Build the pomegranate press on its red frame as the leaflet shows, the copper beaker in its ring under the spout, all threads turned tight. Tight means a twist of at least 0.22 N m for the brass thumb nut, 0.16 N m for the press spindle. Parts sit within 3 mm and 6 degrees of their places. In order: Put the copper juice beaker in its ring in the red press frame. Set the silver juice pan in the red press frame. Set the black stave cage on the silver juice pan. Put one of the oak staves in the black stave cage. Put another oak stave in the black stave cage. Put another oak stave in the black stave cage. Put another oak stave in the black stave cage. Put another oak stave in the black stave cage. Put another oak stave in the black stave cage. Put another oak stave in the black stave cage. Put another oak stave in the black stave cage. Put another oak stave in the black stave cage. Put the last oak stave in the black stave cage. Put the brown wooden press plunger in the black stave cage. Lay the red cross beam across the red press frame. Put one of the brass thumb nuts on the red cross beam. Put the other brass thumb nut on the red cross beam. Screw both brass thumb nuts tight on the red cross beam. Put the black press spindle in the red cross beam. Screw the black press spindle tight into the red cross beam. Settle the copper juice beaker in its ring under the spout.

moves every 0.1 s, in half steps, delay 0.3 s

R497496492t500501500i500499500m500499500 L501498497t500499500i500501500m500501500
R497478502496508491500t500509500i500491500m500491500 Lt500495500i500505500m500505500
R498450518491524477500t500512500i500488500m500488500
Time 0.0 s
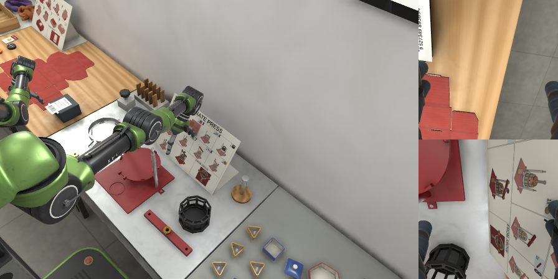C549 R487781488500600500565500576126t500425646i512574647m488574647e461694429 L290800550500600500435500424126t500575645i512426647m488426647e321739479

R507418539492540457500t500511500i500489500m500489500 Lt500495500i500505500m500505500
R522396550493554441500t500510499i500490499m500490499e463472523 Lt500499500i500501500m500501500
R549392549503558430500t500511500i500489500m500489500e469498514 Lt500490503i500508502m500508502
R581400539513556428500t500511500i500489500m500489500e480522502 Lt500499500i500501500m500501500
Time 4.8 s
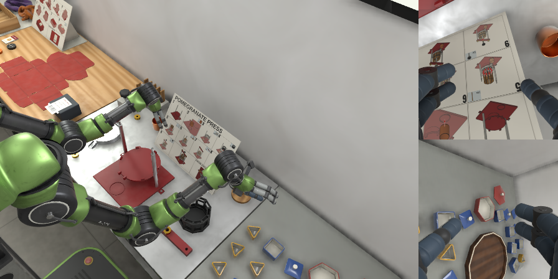C549 R569750401582555484543422455060t500461646i512538647m488538647e462748370 L464777520525597505469503595074t500546646i512455646m488455646e384740453

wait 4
R494496499 L496498501
L493498500
hold
hold
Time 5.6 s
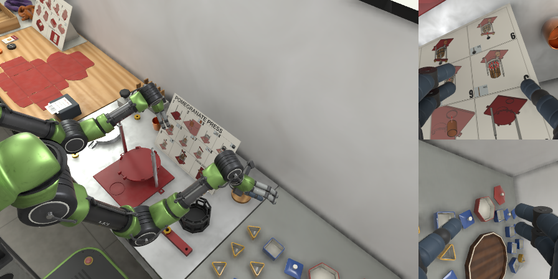C549 R569750401582555484543422455060t500461646i512538647m488538647e462748370 L466777519526597504472503596074t500546646i512455646m488455646e385739453

hold
hold
B502504500
B508515500
B515529500
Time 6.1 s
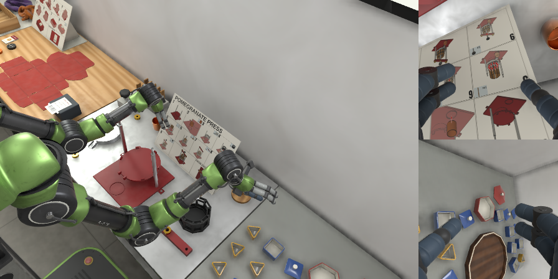C549 R568750401582555484543422455060t500461646i512538647m488538647e462748370 L466777519526597504472503596074t500546646i512455646m488455646e385740453

B522542500
B525550500
B527552501
B524548501
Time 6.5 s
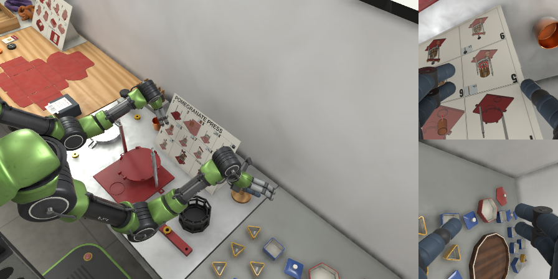C549 R566751408582555484543422454060t500461646i512538647m488538647e459748376 L463776525526597505472503596074t500546646i512455646m488455646e383740459

B520539500
B513526499
hold
hold
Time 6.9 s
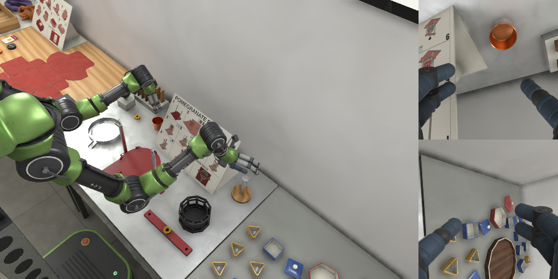C549 R555750433582555483543422455060t500461646i512538647m488538647e451748397 L453777550526596504471504596074t500546646i512455646m488455646e374740481

hold
hold
hold
hold
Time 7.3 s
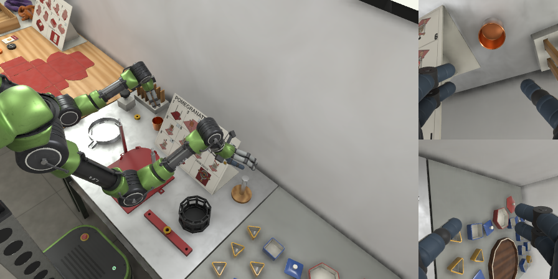C549 R554750435582555484543422455060t500461646i512538647m488538647e448748403 L452777553526596504472503596074t500546646i512455646m488455646e371740487

hold
hold
hold
hold
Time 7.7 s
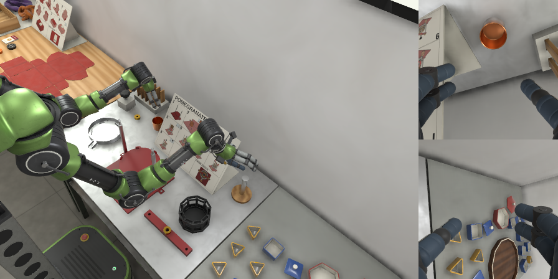C549 R554750435582555484543422455060t500461646i512538647m488538647e448748403 L452777553526597504471503596074t500546646i512455646m488455646e371740487

hold
hold
hold
L497530502
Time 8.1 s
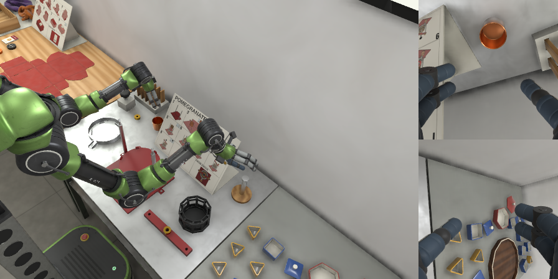C549 R554750435582555484543422455060t500461646i512538647m488538647e448748404 L452777553526597504472503596074t500546646i512455646m488455646e371740487

L498564504
L496596505
L496606505
L498604504
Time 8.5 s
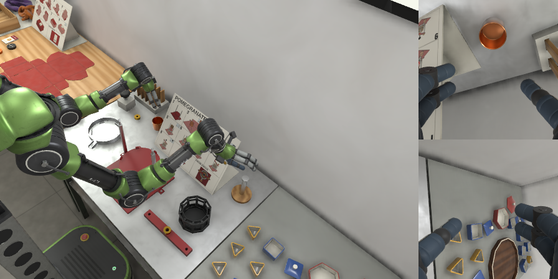C549 R554750435582555484543422455060t500461646i512538647m488538647e448748404 L452779553526597504471503596074t500546646i512455646m488455646e371740487

L500596500
L501582497
L499566496
L498540497
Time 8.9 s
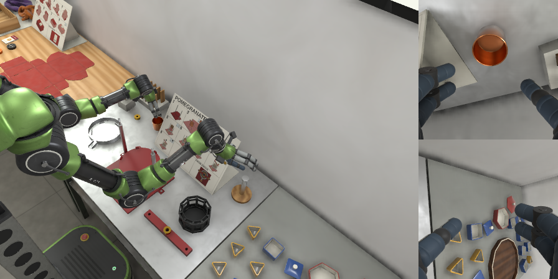C549 R554750435582555484543422455060t500461646i512538647m488538647e448748403 L452796554526597504472503596074t500546646i512455646m488455646e370740487

hold
L497504499
hold
hold
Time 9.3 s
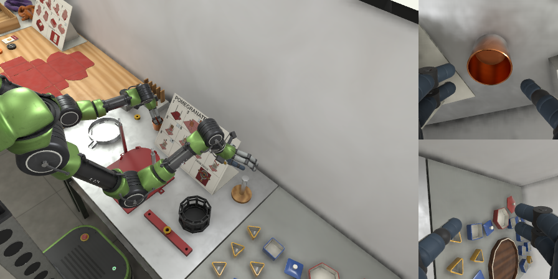C549 R554750435582555484543422455060t500461646i512538647m488538647e448748403 L452807553526597504472503596074t500546646i512455646m488455646e371740487

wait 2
L500516500
L504536502
L504550502
R497498499 L503550501
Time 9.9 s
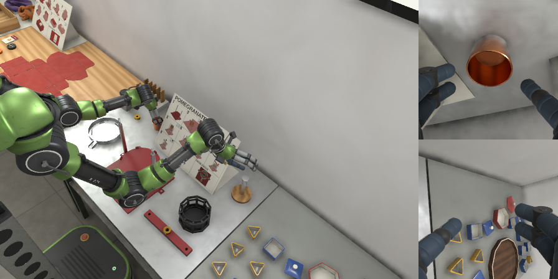C549 R554750435582555484543422455060t500461646i512538647m488538647e448748404 L452807554526597504472503596074t500546646i512455646m488455646e371740487

L499542498
L496536498
L496524498
Lt500496500i500504500m500504500
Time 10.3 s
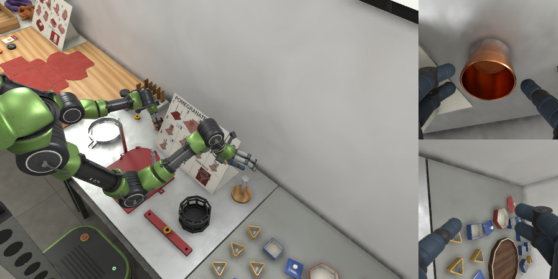C549 R554750435582555484543422455060t500461646i512538647m488538647e448748404 L454815554526597504472503596074t500546646i512455646m488455646e374737489

Lt500495500i500505500m500505500
Li500505500m500505500
Lt500495500i500505500m500505500
L496498501500502500500t500495500i500505500m500505500
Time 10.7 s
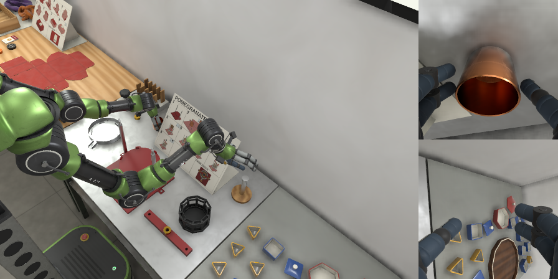C549 R554750435582555484543422455060t500461646i512538647m488538647e448748403 L454819554526597504472503596071t500545646i512457646m488457646e376735490

Lt500495500i500505500m500505500
Lt500495500i500505500m500505500
Lt500495500i500505500m500505500
L496498498t500499500i500501500m500505500
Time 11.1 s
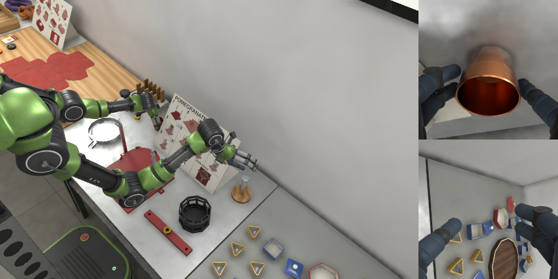C549 R554750435582555484543422455060t500461646i512538647m488538647e448748403 L454819554526597504472503596059t500539646i512462647m488462647e376735490

Lm500505500
L496494498t500495499i500504499m500503499
L497474499t500485497i500511498m500509498
L496448498t500476493i500517496m500515496
L492416488499504498500t500475493i500519496m500518496
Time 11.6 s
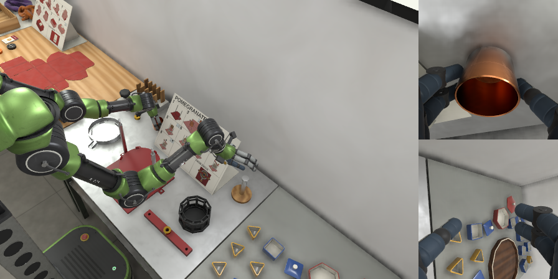C549 R554750435582555484543422455060t500461646i512538647m488538647e448748403 L453819554526597504472503596054t500537646i512464647m488467647e376735490

L485392474497510499500t500476493i500521496m500519496
L472384446497516499500
L464382420496522501500
L458392398496524501500
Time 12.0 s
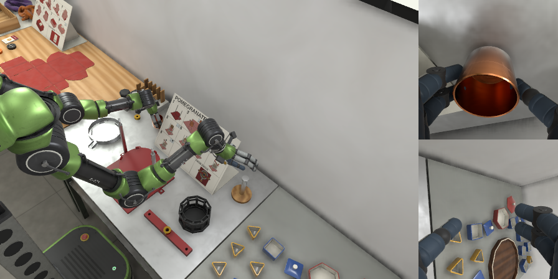C549 R554750435582555484543422455060t500461646i512538647m488538647e448748403 L453813554526597504473503596050t500533645i512465646m488468646e373738488

L456400384496524501500
L455410375496522501500
L455418371496522501500
L456428365494520502500
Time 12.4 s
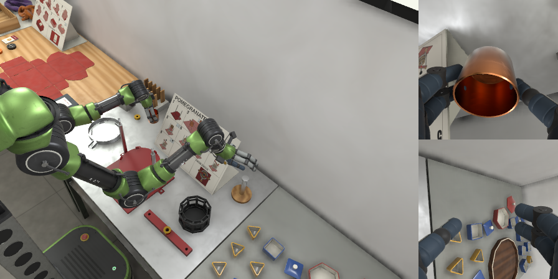C549 R554750435582555484543422455060t500461646i512538647m488538647e448748403 L449794543526596500483505598050t500533645i512465647m488468646e363747480

L455438361494520502500
L458450354497516502500
L460460350499514503500
L462478346501510504500
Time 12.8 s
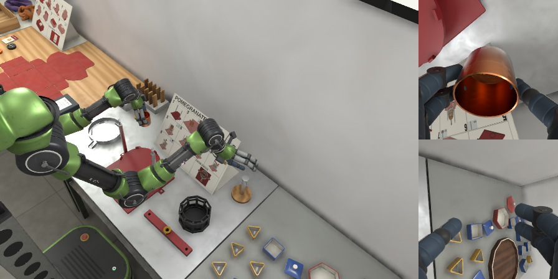C549 R554750435582555484543422455060t500461646i512538647m488538647e448748404 L442780522526596495495507600050t500533645i512465647m488468646e355753471

L462496346501508504500
L459516349501504502500
L450534354
L442550363502498499500
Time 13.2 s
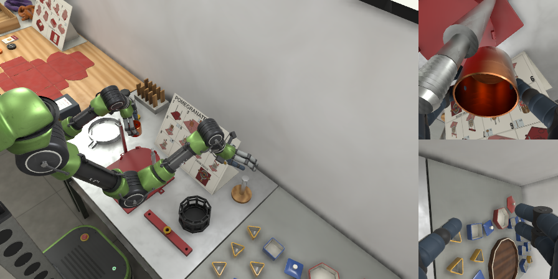C549 R554750435582555484543422455060t500461646i512538647m488538647e448748404 L435773497524597492503507600050t500533645i512465647m488468646e347757462

L433562371502496499500
L431572382502494499500
L432580394501494497500
L440588413501494497500
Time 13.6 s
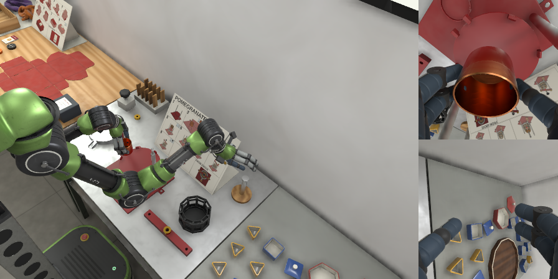C549 R554750435582555484543422455060t500461646i512538647m488538647e448748404 L428777473523597493504506600050t500533645i512465647m488468646e337760455

L451592432502494496500
L466592458501494497500
L480588475
L490580490500498500500
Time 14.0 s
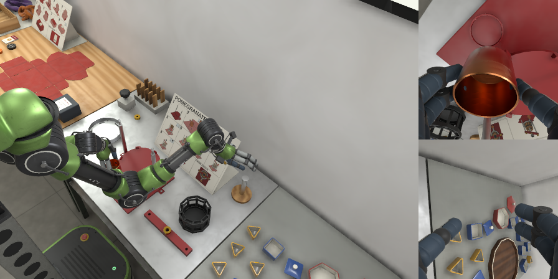C549 R554750435582555484543422455060t500461646i512538647m488538647e448748404 L418790454525597495501504600050t500533645i512465647m488468646e322761454

L495566496
L497542499
hold
L497504499
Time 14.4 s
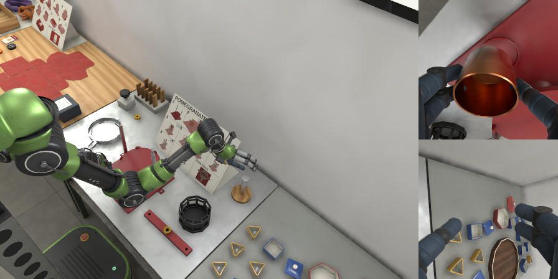C549 R554750435582555484543422455060t500461646i512538647m488538647e448748404 L414805449526596497498504600050t500533645i512465647m488468646e317761456

hold
hold
L504502509498500501500
L511504519498500504500
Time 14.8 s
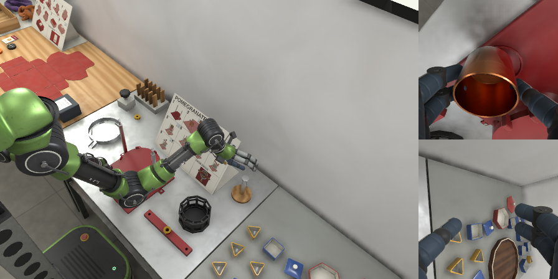C549 R554750435582555484543422455060t500461646i512538647m488538647e448748404 L414811449526597497498503600050t500533645i512465647m488468646e316761456

L516506523
L515508521
L511508516499500503500
L508508512
L503508508
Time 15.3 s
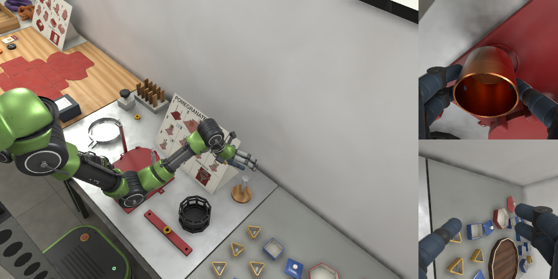C549 R554750435582555484543422455060t500461646i512538647m488538647e448748404 L415811451524597496498504600050t500533645i512465647m488468646e318761455

L501508504
L498514501
L499518498
L497522499
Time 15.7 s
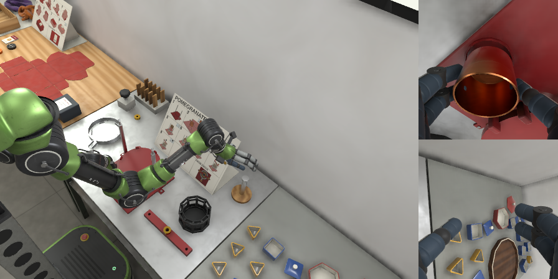C549 R554750435582555484543422455060t500461646i512538647m488538647e448748404 L417813453523597496498505600050t500533645i512465647m488468646e320761455

L497520499
L497514499
hold
hold
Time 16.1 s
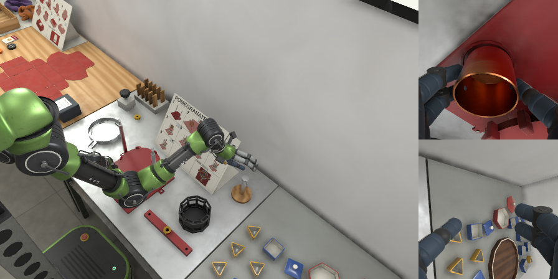C549 R554750435582555484543422455060t500461646i512538647m488538647e448748404 L417816453523597496498505600050t500533645i512465647m488468646e320761455

hold
Lt500488498i500511498m500510498
Lt500501500i500501500m500501500
Lt500502500i500499500m500499500
L497500499t500502500i500497500m500497500
L497478499t500503500i500496500m500496500
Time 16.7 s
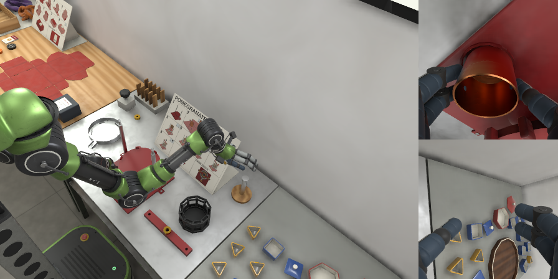C549 R554750435582555484543422455060t500461646i512538647m488538647e448748404 L417817453523597496498505600050t500534645i512465647m488468646e320761455

L498450504t500505500i500494500m500493500
L494420519496502501500t500506500i500496500
L489404544491502504500t500496501i500505500m500505500
L481408581485504506500t500488501i500512500m500512500
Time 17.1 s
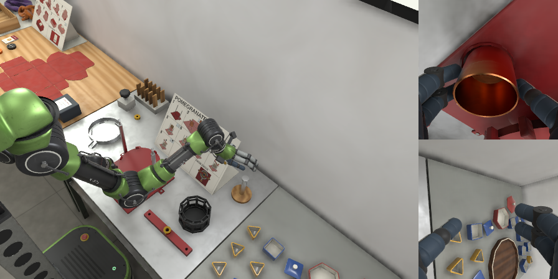C549 R554750435582555484543422455060t500461646i512538647m488538647e448748404 L417816453523597496498505600057t500537645i512462647m488464646e320761455

L476422616484504509500i500499500
L471446641484506509500t500488500i500496500m500512500
L472462653486506507500t500488500i500493500m500512500
L473478657487506506500t500498500i500504500m500501500
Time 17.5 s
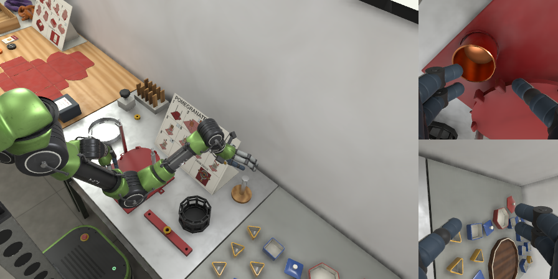C549 R554750435582555484543422455060t500461646i512538647m488538647e448748404 L416801461521597490499511599049t500533646i512466647m488468647e319761455

L471486659488504508500t500492497i500513498m500505498
L465494658490504510500t500496500i500507500m500505500
L461500658491504511500i500512500m500504500
L457504656492504510500i500511501m500503501
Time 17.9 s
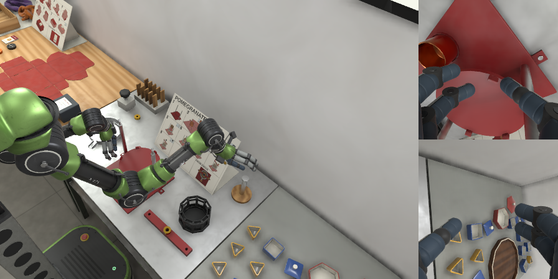C549 R554750435582555484543422455060t500461646i512538647m488538647e448748404 L411795486516597480502520598036t500523646i512462647m488477647e322761455

L454508656492504510500i500511500m500502500
L450510653492504510500t500496499i500502500m500503500
L448514653494506509500t500488495i500506497m500510497
L447518648494506509500t500498500i500501500m500501500
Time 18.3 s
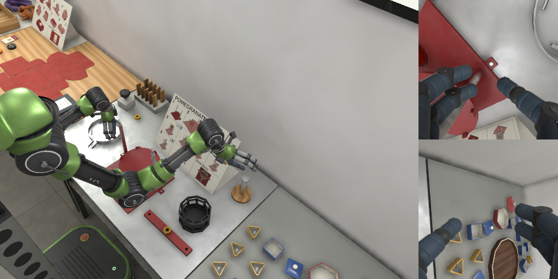C549 R554750435582555484543422455060t500461646i512538647m488538647e448748404 L405795512510596474503526596023t500518646i512476647m488481646e330760460

L447522641493506507500t500494498i500508499m500505499
L452528631493506507500t500507503i500502502m500496502
L454534617495506506500i500502501m500497501
L462542597495506506500t500506502
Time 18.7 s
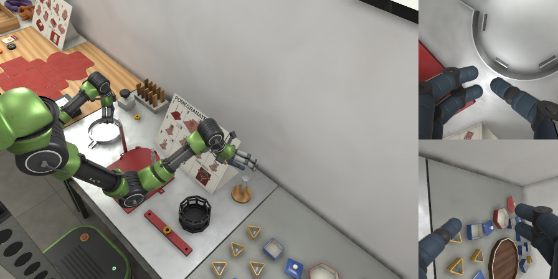C549 R554750435582555484543422455060t500461646i512538647m488538647e448748404 L396798537504595469505531595011t500512644i512481646m488487645e337758472

L469550575495506506500
L480554548
L488554525497504502500
L494538509500502500500
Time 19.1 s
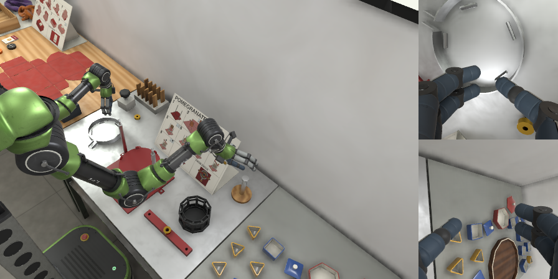C549 R554750435582555484543422455060t500461646i512538647m488538647e448748404 L389804556499593464507536593017t500517646i512483647m488484647e341753486

hold
hold
hold
hold
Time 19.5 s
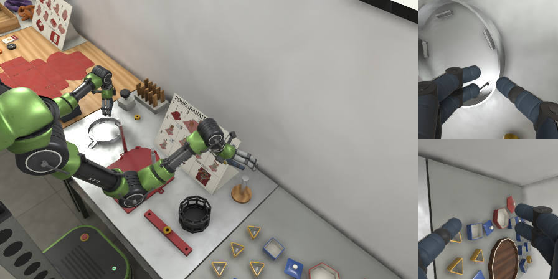C549 R554750435582555484543422455060t500461646i512538647m488538647e448748403 L387812561497592462508538592017t500518646i512483647m488483647e343750492

hold
hold
L501500497
hold
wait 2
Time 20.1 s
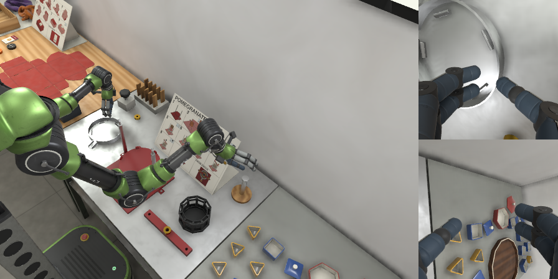C549 R554750435582555484543422455060t500461646i512538647m488538647e448748403 L387813561497593463508538592017t500518646i512483647m488483647e343751491

L494516502500496500500
L491532504500494500500
L489540505
L492538503
L496530501
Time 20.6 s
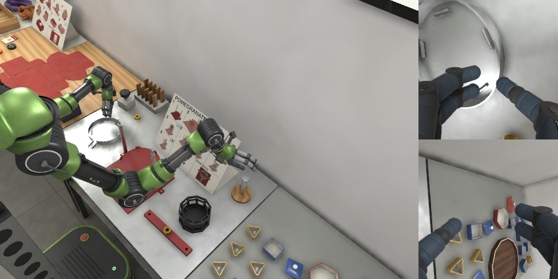C549 R554750435582555484543422455060t500461646i512538647m488538647e448748403 L388813561497593463508538592017t500518646i512483647m488483647e343751491

L499524498
L499516498
Lt500495500i500505500m500504500
Lm500505500
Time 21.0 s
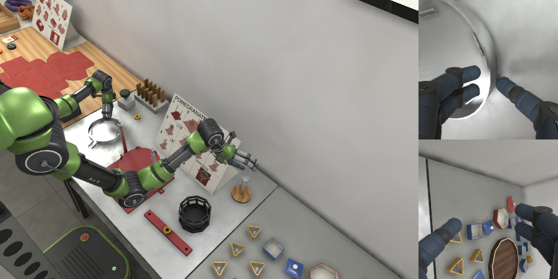C549 R554750435582555484543422455060t500461646i512538647m488538647e448748404 L386820562498593462506538592017t500518646i512483647m488483647e343750492

Lt500494500i500505500m500505500
Lt500494500i500506500m500505500
Lt500494500i500506500m500505500
Lt500494500i500506500m500505500
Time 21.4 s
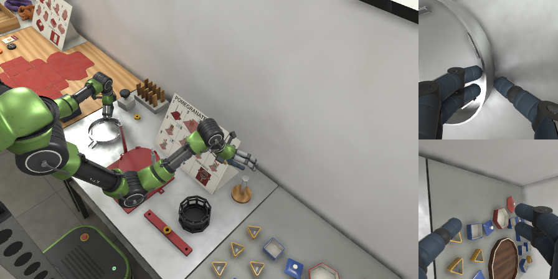C549 R554750435582555484543422455060t500461646i512538647m488538647e448748403 L386822562498593462506538592012t500515646i512486647m488486647e343750493

Lt500500499i500501500m500505500
Lt500488494i500510495m500509496
Lt500477487i500519490m500517491
Lt500469480i500525486m500523486
Lm500522487
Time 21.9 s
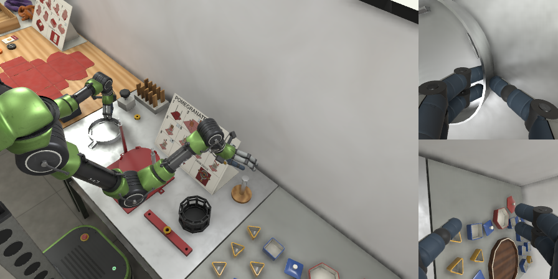C549 R554750435582555484543422455060t500461646i512538647m488538647e448748403 L387822562498593462506538592003t500510647i512490648m488490648e343750493

Lt500472482m500523487
L499496498498500501500t500473483
L497486499488500501500
L498472501477500501500
L499450506465500502500
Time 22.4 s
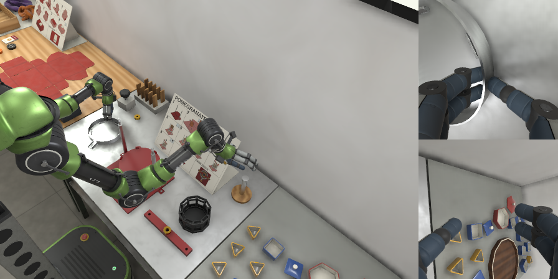C549 R554750435582555484543422455060t500461646i512538647m488538647e448748403 L386822562498593463506537593000t500507644i512491647m488492646e343750492

L505428507461498503500
L525402507470490502500
L552386508481482501500t500475485i500528484m500526485
L588388505493476500500
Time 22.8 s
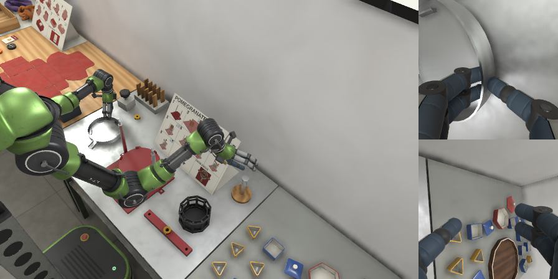C549 R554750435582555484543422455060t500461646i512538647m488538647e448748403 L386819562497588453505547588000t500507644i512491647m488491647e345747497

L619406500499474498500
L638424492501476497500
L647438484501480497500
L647446466501484497500
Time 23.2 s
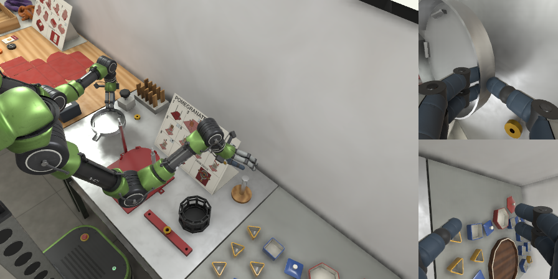C549 R554750435582555484543422455060t500461646i512538647m488538647e448748403 L393803563501582443498557582000t500506644i512490648m488490647e350740505

L643450450501490497500
L629456423499498498500
L616460400499506498500
L601466382496514498500t500476486m500527484
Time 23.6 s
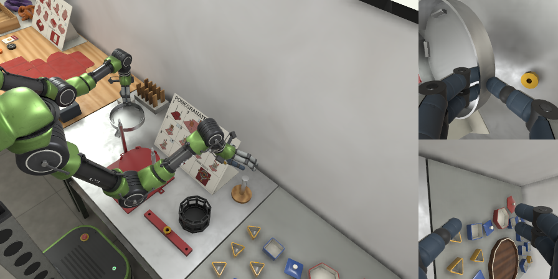C549 R554750435582555484543422455060t500461646i512538647m488538647e448748403 L418792561508583445489556582000t500506644i512489648m488490648e362732509

L589470368494518499500
L573474360494524499500
L561478353496530501500
L545484350496536501500
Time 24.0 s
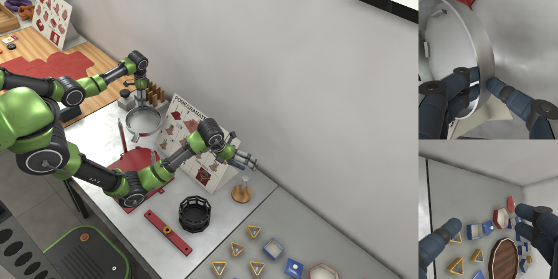C549 R554750435582555484543422455060t500461646i512538647m488538647e448748403 L439786547508583445490555583000t500507644i512489648m488490647e372729503

L529492351494542502500
L511500361494546502500t500476487i500529483
L501510378494548502500
L491522406497546502500
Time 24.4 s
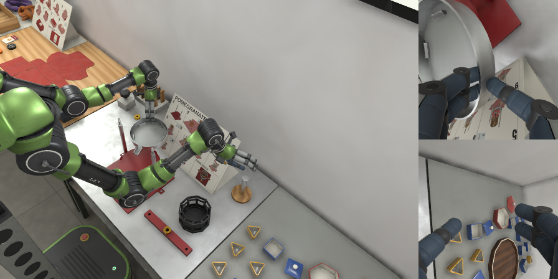C549 R554750435582555484543422455060t500461646i512538647m488538647e448748403 L450782523499583444503556583000t500507644i512489648m488490647e378732492

L489532435498542501500
L489544464498528501500
L493548483496514501500
L495536496t500477487m500528483
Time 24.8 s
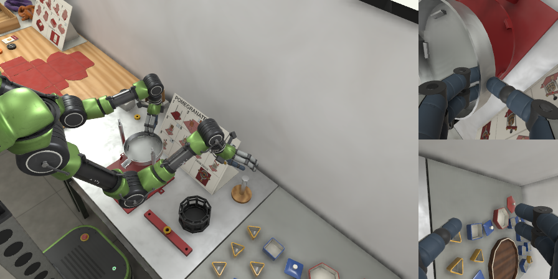C549 R554750435582555484543422455060t500461646i512538647m488538647e448748403 L452784502483582445524557578000t500507644i512490648m488490647e379736482

L497518499
L497502499497500499500
hold
hold
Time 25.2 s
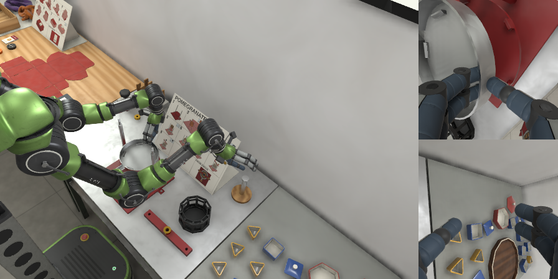C549 R554750435582555484543422455060t500461646i512538647m488538647e448748404 L451792498476582448533558575000t500507644i512490648m488490647e378737479

hold
hold
Lt500477488i500530482
L496496501
